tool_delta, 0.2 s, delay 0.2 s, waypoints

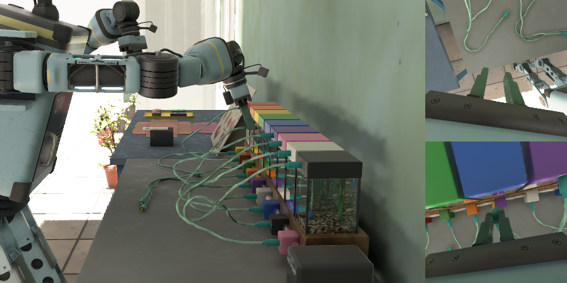R 109 248 1546, 34 94 3, 6 1 -100, 12. L -257 123 1926, 20 98 -8, -40 0 -92, 30. Base. Camera 1294, 0 19 98, 100 -1 0

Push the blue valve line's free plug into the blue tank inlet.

R503504503500500500488 L500500500 B500500500
